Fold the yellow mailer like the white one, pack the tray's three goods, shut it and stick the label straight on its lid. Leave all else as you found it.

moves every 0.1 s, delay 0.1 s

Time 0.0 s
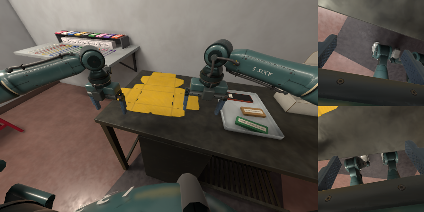C541 R540583335501600499598499478110e597537288 L448588341500600500598500479110e387543300 E512541

hold
R500498500 L500498500
R500492500e500492500 L500492500e500492500
R500483500e500483500 L500484500e500483500
R500477500e500478500 L500477500e500478500
R500474500e500476500 L500473500e500477500
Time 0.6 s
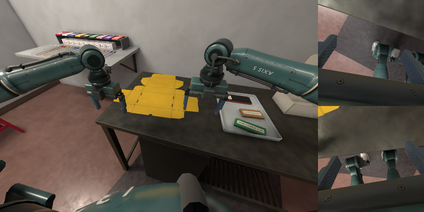C541 R540582335501600499598499478110e597538288 L448587341500600500598500479110e387544300 E512541

R500475500e500477500 L500475500e500478500
R500477500e500477500 L500477500e500478500
R500479500e500478500 L500479500e500478500
R500479500e500479500 L500479500e500478500
R500481500e500480500 L500481500e500479500
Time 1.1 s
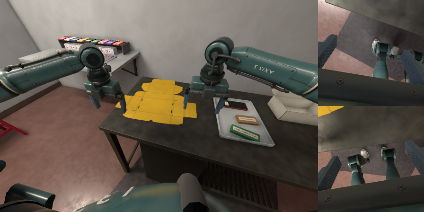C541 R540581335501600499598499478110e597536288 L448586341500600500598500479110e387543300 E512541

R500486500e500483500 L500486500e500481499
Re500490500 L500494500
R500499500e500498500 Le500498500
hold
hold
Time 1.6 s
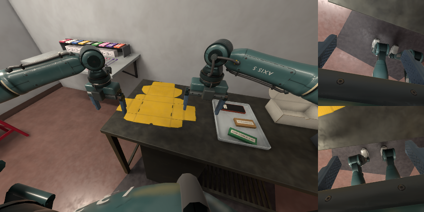C541 R540582335501600499598499478110e597537288 L448587341500600500598500479110e387543300 E512541

hold
L500498500
L501493499500501500500
L503484497500504500500e501492502
L506473495500506499500e502485501
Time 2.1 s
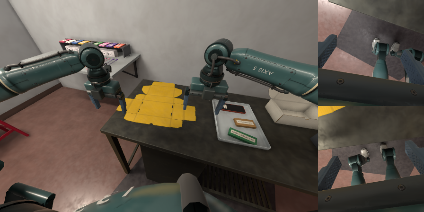C541 R540582335501600499598499478110e597537288 L448585341500600500598500478110e387542300 E512541

L507465492500508499500e503479502
L506460488500509500500e503476501
L504458486500510500500e502477499
L503459484500510500500e502478498
L501465485500509501500e501480497
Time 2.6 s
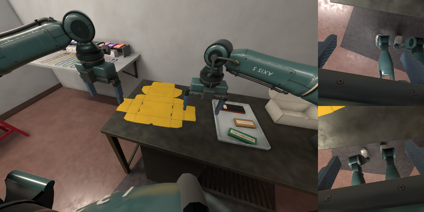C541 R540583335501600499598499478110e597537288 L451565335501600500592499462110e388532300 E512541

L500474487499507501500e501483497
L500484492499504501500
L500493496
hold
hold
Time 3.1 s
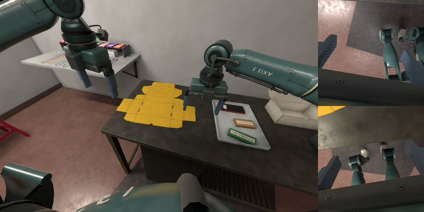C541 R540583335501600499598499478110e597537288 L451555330500600500589500454110e388525299 E512541

hold
R499500500
R498500499500501502500
R495500498499503504500
R493500497498505506500e503500498
R490499496498507509500e506498496
R487498494497510511500e506499496
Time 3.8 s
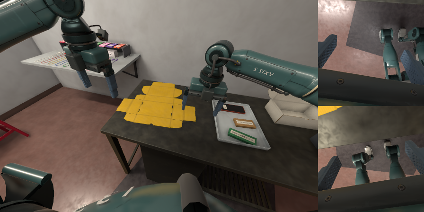C541 R538583334495600498597504474110e598537288 L451555330500600500589500454110e388525299 E512541

R484497493496512513500e507499495
R482494493494514516500e508499494
R480490492492517518500e512500491
R478487492491519520500e511501492
R477482493489521522500e513500490 L500500500
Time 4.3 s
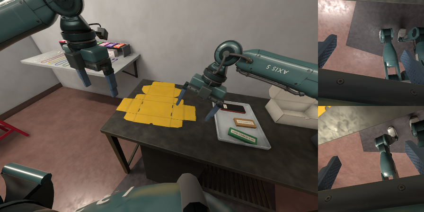C541 R529580330468594494583525450110e602536284 L452554330500600500589500454110e388525299 E512542

R477478494485523523500e513500489
R478472497482526525500e513498488
R480466500479528526500e514501487
R484459504476529528500e515499485
R489456509473531529500e515499484
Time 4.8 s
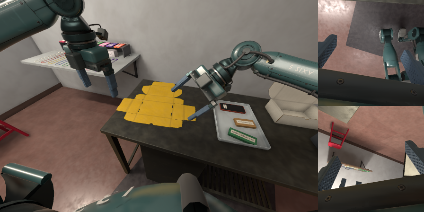C541 R515564328423564496528528408110e611536276 L452555330500600500589500454110e388525299 E512541

R496454515469531530500e515503484
R505451520465531533500e515502483
R515453525462532534500e515500481
R526458531459532535500e516501478
R536463535458531538500e514500479
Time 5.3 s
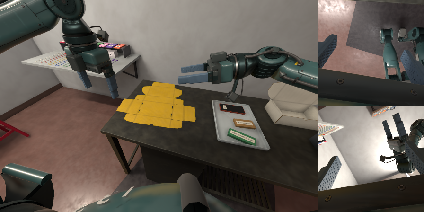C541 R518539339405516526470462413110e619536266 L451555330500600500589500454110e388525299 E512541

R546471536457530540500
R553481535456529541500
R553490531457527541500
R545497524459524540500
R532501517463520537500
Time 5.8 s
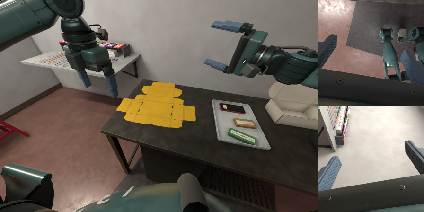C541 R541527356429493570492402481110e625536257 L452555330500600500589500454110e388525299 E512541

R518502511466516532500e500489498
R506503506468513528500e496488505
R501506502469513524500
R503513497468515521500
R509520492466517519500
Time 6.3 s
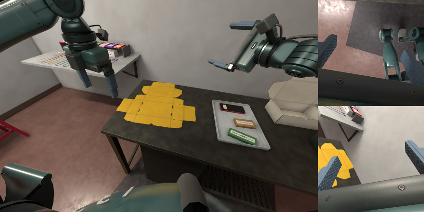C541 R551529361455512588551422537110e625530257 L452555330500600500589500454110e388525299 E512541

R517525486466519515500
R524529480467520512500
R528530474469520510500
R528528470471519507500e503500493
R527525466472518505500e503500493
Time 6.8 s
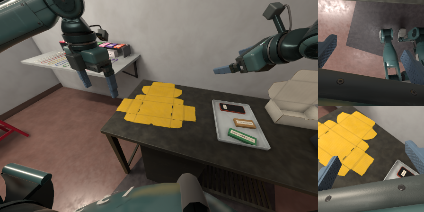C541 R561542352477556579584470546110e624525255 L452555330500600500589500454110e388525299 E512541

R525522463473517504500e503499493
R522518461475515503500e503499493
R519515460476513502500e503500493
R517511460478512501500e502500494
R515508461480510500500
